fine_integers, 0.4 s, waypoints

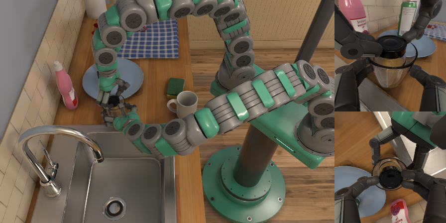R 608 -363 1009, 3 1 -100, 94 35 3, 42, tips 0 -30 131, 12 29 131, -12 29 131. L 608 -359 962, -16 -91 -38, -98 18 0, 66, tips 0 43 145, 12 -41 146, -12 -41 146. Camera 932 310 1847, -41 -47 -78, -75 66 0
60769,-36322,100916,17853,25617,428,4174,0,-2969,13078,1151,2880,13062,-1152,2949,13063,60814,-35904,96176,13293,-15929,8973,6640,0,4280,14508,1151,-4073,14641,-1152,-4067,14645

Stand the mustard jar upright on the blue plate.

60765,-36313,101239,17859,25623,413,2674,0,-874,11977,1152,1099,12366,-1152,1062,12364,60839,-35876,96199,13292,-15916,8974,5147,0,680,13609,1152,-1292,14117,-1151,-1080,14043
